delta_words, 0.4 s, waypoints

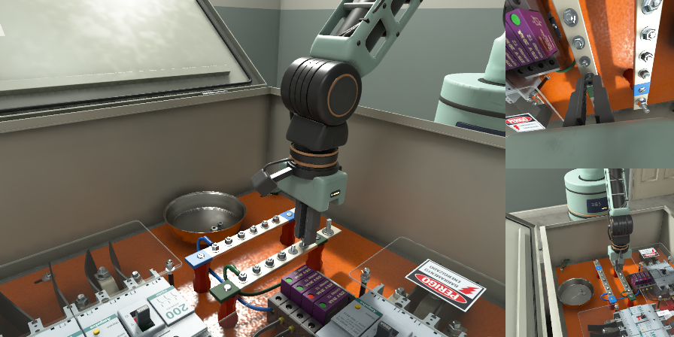R 85 308 437, 0 100 0, -59 -1 81, 9. Camera 1005, 1 39 92, 100 -2 0

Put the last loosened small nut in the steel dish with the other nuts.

R up 1 ccw 61 close 3
